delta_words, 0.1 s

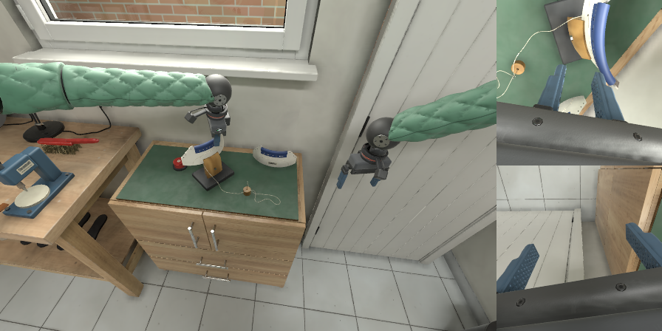R 370 559 477, 0 100 0, -100 0 -9, 110. L -120 481 625, -14 97 19, -26 -22 94, 34. Base. Camera 724, 0 70 71, 100 0 0

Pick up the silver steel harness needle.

R right 0 tipaway 0 L right 20 down 3 near 15 tipaway 5 cw 16 tipleft 6 B500500500
